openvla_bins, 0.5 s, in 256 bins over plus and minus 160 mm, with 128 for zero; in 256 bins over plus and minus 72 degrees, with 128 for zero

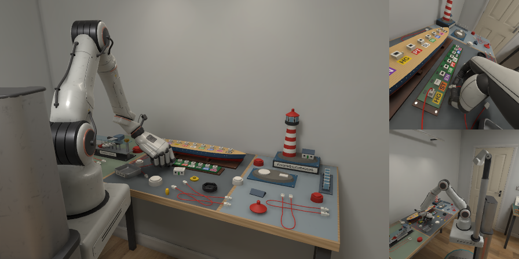R -146 174 1277, 13 86 49, 89 11 -44, 0, tips 23 52 155, 26 81 157, 9 63 95, -14 59 84, -30 57 76. Base. Camera 534, -2 -96 -29

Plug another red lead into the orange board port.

128 127 128 128 128 128 0 129 130 127 128 126 127 128 129 124 128 129 125 127 129 126 128 128 128
